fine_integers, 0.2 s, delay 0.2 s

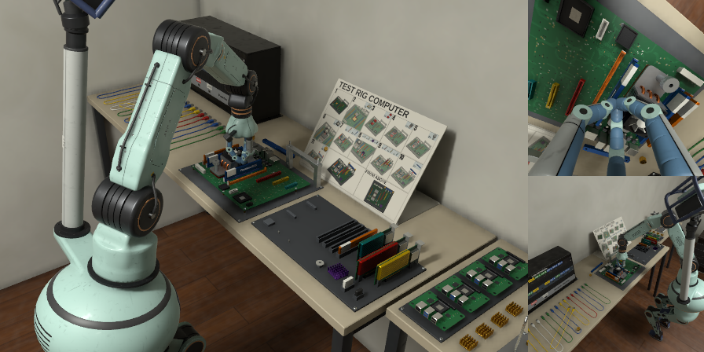R 416 216 66, 0 0 -100, 0 100 0, 0, tips 0 -6 147, 6 3 146, -4 4 147. Base. Camera -385 -991 891, 50 69 -52, 81 -59 0
41564,21589,6579,-32,-31398,31,0,0,-557,14696,649,299,14571,-424,389,14652,0,0,0

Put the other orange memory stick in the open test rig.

41662,20960,7189,-173,-31391,31,1019,0,642,13897,-850,-504,13473,1177,-711,13454,-16,23,0
